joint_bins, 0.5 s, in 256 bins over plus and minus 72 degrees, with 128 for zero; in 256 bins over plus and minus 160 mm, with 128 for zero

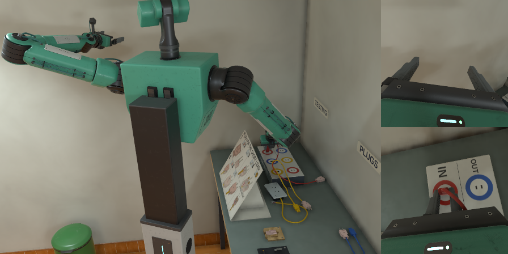R joints 36 24 -53 54 50 -35 -6, 732 -231 93, 51 25 -82, 43 -90 0, 21. L joints 55 137 -53 138 -26 -9 -51, 420 500 795, 100 -3 -7, -5 -97 -22, 110. Torso joints 921. Base. Camera -1217 -631 1165, 83 37 -42, 38 -92 -7

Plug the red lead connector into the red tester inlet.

128 126 128 122 131 131 123 0 127 128 129 128 128 128 128 255 128 128 128 128
